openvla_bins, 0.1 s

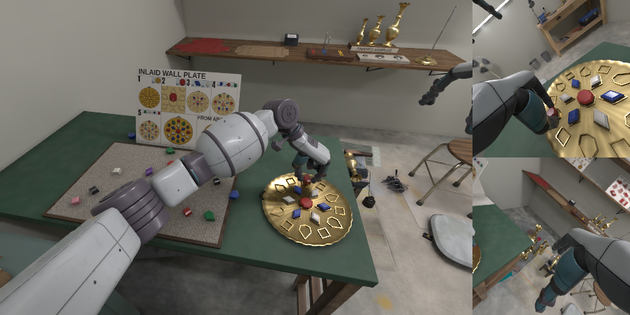R 552 -118 568, 0 74 67, -11 -67 74, 119, tips 21 -13 152, 30 130 154, 6 130 155. L 240 67 727, 4 73 68, -98 -11 18, 11, tips 22 -35 153, 23 -77 155, 9 -55 81. Base. Camera 1433, 0 -74 -67

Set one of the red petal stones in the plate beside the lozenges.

128 128 128 128 128 128 255 128 128 128 128 128 128 128 128 128 128 129 129 128 128 128 0 128 128 128 128 128 128 128 128 128 128 128 128
